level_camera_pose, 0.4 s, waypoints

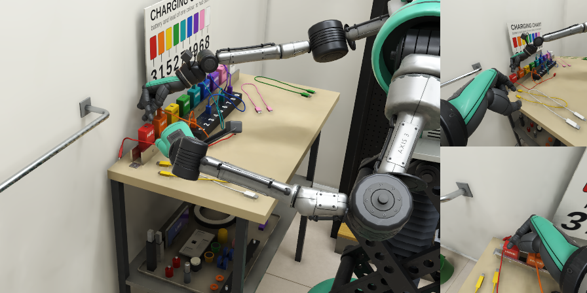R -171 632 1240, -28 79 -55, -92 -7 37, 0, tips 7 57 119, 20 33 117, 6 50 68, -10 43 56, -22 42 50. L -42 582 990, 19 78 60, 53 43 -73, 14, tips 15 -27 125, 15 -68 126, 7 -43 74, -10 -41 66, -21 -39 60. Base. Camera 744, 2 50 87, 100 -4 0
R457658560472579445408493537000t500500500i500500500m500500500r500500500l500500500 L489646498519578560553543427014t500500500i500500500m500500500r500500500l500500500 B500500500

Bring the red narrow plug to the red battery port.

R458657560472578445408493537010t508471505i494533508m500494506r500498508l501498507
